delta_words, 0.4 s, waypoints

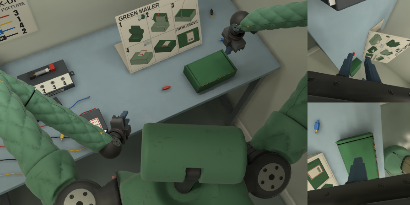R 417 1292 909, 0 100 -1, 47 -1 -88, 0. L -45 1334 585, 24 51 82, -15 -82 55, 30. Base. Camera 2319, 5 90 44, 100 -6 0

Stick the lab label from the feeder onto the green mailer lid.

R left 1 up 1 L left 111 down 12 near 118 tipaway 17 cw 4 tipleft 6 B500500500
